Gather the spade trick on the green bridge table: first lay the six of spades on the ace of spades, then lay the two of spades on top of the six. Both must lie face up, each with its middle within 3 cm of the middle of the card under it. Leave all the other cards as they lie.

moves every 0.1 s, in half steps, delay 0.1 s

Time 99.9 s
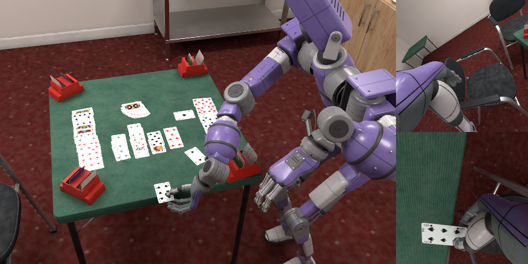C542 R485780476406533510531593481014t515532625i521561626m504562626r488562622e544714537 L557690412500600500588500548096t515512623i521394624m504394625r487393622e645675408

Rt500505500i500494500m500495500r500495500
Rt500505500i500494500m500494500r500495500
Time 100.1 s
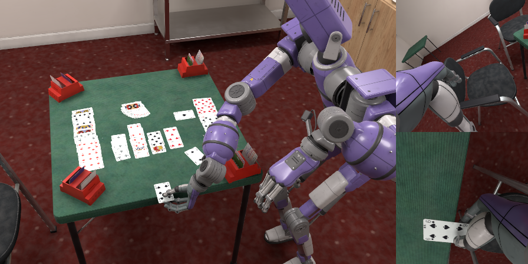C542 R483780476406533509531593481008t515535625i521558626m504559626r488559622e545714536 L557690412500600500588500548096t515512623i521394624m504394625r487393622e645675408

Rt499505500i500494500m500494500r500494500
R500496500t499505500m500495500
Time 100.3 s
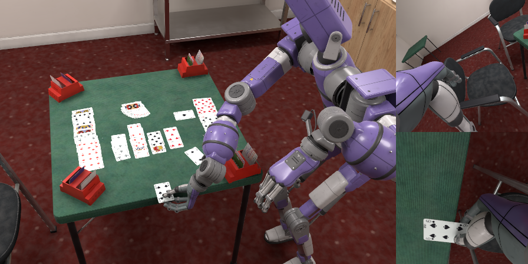C542 R483780476406533509530593481002t516538625i521554626m504555626r488556622e545714536 L557690412500600500588500548096t515512623i521394624m504394625r487393622e645675408

R500488500t500505498i499496498m500499499r500493500
R500476500t501510496i499494497m500499498
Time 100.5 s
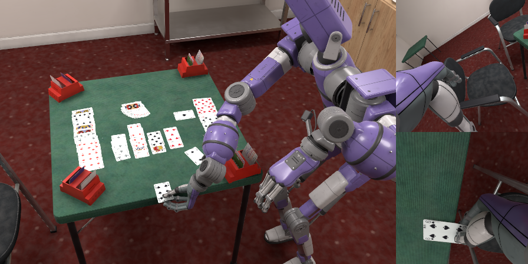C542 R483780476406532509530593481000t515539625i521552626m504553626r488552622e545714536 L557690412500600500588500548096t515512623i521394624m504394625r487393622e645675408

R499466502t502513495i499493497m500498498
R498458507t502512496m500497498
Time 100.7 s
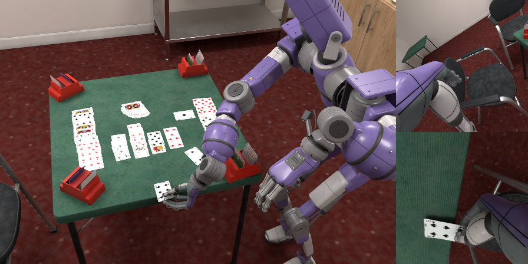C542 R483778476406532509530593481000t515540625i521551625m504553625r487549622e543713537 L557690412500600500588500548096t515512623i521394624m504394625r487393622e645675408

R496458514t501510496m500496498
R496462516
